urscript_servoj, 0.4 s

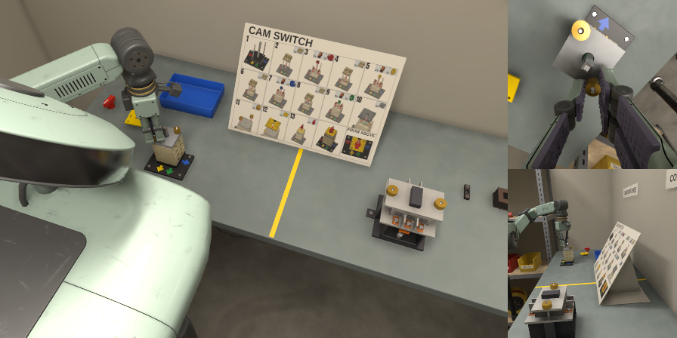R joints -91 107 67 127 63 97 15, 542 133 129, 0 0 -100, -83 -56 0, 15. Torso joints 579. Base. Camera -18 -299 885, 57 17 -80, 32 -95 2
servoj([-1.5849, 1.8616, 1.1728, 2.2118, 1.0996, 1.7012, 0.2581])
rq_move(224)
set_torso([0.579])
set_base([0.000, 0.000, 0.0000])

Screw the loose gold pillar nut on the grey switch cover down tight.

servoj([-1.5684, 1.8187, 1.1569, 2.2125, 1.1231, 1.7382, 1.0940])
rq_move(202)
set_base([0.000, 0.000, 0.0002])
